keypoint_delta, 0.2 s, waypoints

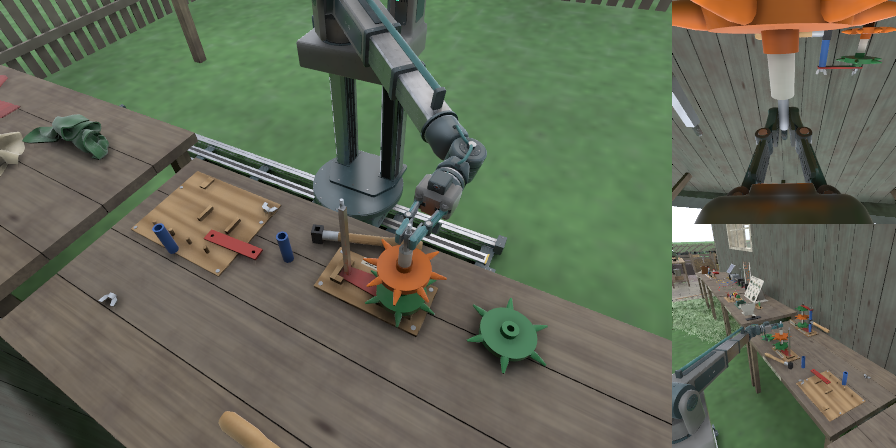R 85 486 376, -58 -3 -82, 82 1 -58, 11. Base. Camera 1465, -6 76 64, 100 7 0

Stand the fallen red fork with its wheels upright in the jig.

R500500500483500512517500488
